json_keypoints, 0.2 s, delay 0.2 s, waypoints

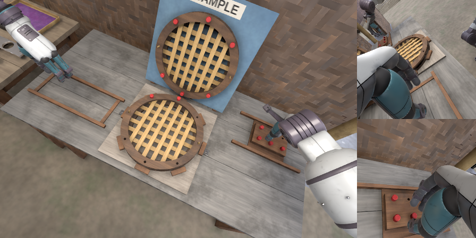R 823 -385 123, 0 0 -100, 82 -57 0, 26, tips 22 35 153, 34 81 154, 9 81 154. L 655 443 201, 1 -2 -100, 8 100 -2, 42, tips 21 -26 153, 29 -89 154, 6 -89 155. Base. Camera 386 -57 729, 48 7 -87, 37 -92 13
{"right": {"points": [822.8, -384.9, 243.0, 803.9, -371.6, 123.0, 841.6, -397.9, 123.0], "thumb": [21.6, 34.5, 153.3], "index": [33.8, 80.6, 154.2], "middle": [9.4, 81.3, 154.5]}, "left": {"points": [653.0, 446.3, 321.0, 657.2, 474.4, 200.3, 652.0, 412.3, 201.8], "thumb": [20.8, -26.2, 153.2], "index": [29.4, -88.7, 154.1], "middle": [6.2, -89.1, 154.5]}, "base": [0.0, 0.0, 0.000]}

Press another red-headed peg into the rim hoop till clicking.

{"right": {"points": [827.8, -479.2, 233.0, 809.7, -465.6, 112.9, 847.3, -493.4, 113.1], "thumb": [21.4, 34.6, 153.1], "middle": [9.4, 81.8, 154.3]}, "left": {"points": [653.3, 446.3, 321.5, 657.6, 474.8, 200.8, 652.3, 412.0, 202.3], "thumb": [20.9, -26.2, 153.3], "index": [29.4, -88.0, 154.1], "middle": [6.2, -89.2, 154.5]}, "base": [0.1, 0.4, 0.000]}
